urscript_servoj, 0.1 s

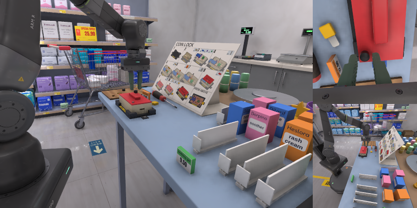R joints -51 27 89 0 64 -59, 395 313 78, 0 0 -100, -94 -34 0, 24. Torso joints 378. Base. Camera 370 -440 266, 14 93 -33, 99 -14 3
servoj([-0.8923, 0.4709, 1.5505, 0.0019, 1.1198, -1.0289])
rq_move(199)
set_torso([0.378])
set_base([0.000, 0.000, 0.0000])

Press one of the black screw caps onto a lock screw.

servoj([-0.8935, 0.4711, 1.5494, 0.0003, 1.1220, -1.0274])
rq_move(234)
set_base([0.000, 0.000, -0.0001])
